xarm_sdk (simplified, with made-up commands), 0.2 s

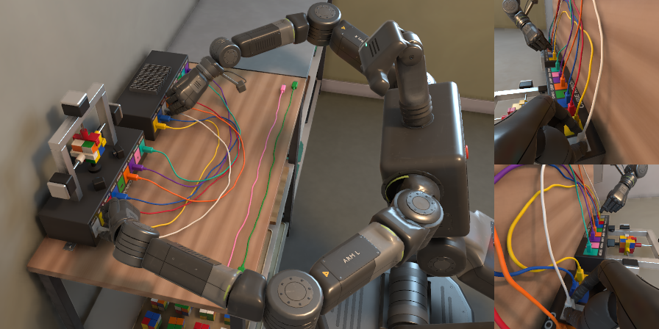R 741 -112 48, 73 1 -68, 0 100 2, 2, tips 18 33 124, 16 54 125, 6 45 63, -10 43 56, -22 42 51. L 739 324 46, 76 -2 -65, 1 100 -2, 0, tips 16 -36 124, 17 -57 125, 7 -45 63, -10 -43 57, -22 -41 52. Base. Camera 276 922 930, 16 -69 -70, -97 -23 0
right.set_servo_cartesian([740.5, -112.4, 48.4, 178.0, 47.0, 178.4])
right.set_gripper_position(14)
right.move_thumb(17.8, 32.9, 123.5)
right.move_index(16.3, 53.9, 125.4)
right.move_middle(6.5, 45.1, 63.4)
right.move_ring(-9.8, 43.0, 56.2)
right.move_little(-21.7, 41.7, 51.3)
left.set_servo_cartesian([738.8, 323.7, 46.0, -178.1, 49.7, -179.1])
left.set_gripper_position(0)
left.move_thumb(16.0, -36.4, 123.6)
left.move_index(17.0, -57.4, 125.0)
left.move_middle(6.9, -45.0, 63.4)
left.move_ring(-9.9, -42.6, 56.7)
left.move_little(-22.0, -41.4, 51.5)
base.move(0.0, 0.0, 0.0)

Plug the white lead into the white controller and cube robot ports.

right.set_servo_cartesian([750.9, -117.9, 46.5, 178.0, 47.3, 178.0])
right.set_gripper_position(0)
right.move_thumb(19.9, 66.2, 108.0)
right.move_index(24.3, 19.9, 104.4)
right.move_middle(6.5, 44.9, 62.6)
right.move_ring(-9.9, 43.1, 55.7)
right.move_little(-21.0, 40.8, 52.1)
left.set_servo_cartesian([747.6, 326.9, 44.2, -178.5, 50.2, -178.8])
left.move_thumb(19.3, -69.3, 106.9)
left.move_index(22.3, -25.1, 106.5)
left.move_middle(6.9, -45.2, 63.0)
left.move_ring(-10.8, -42.6, 55.6)
left.move_little(-21.4, -41.5, 52.2)
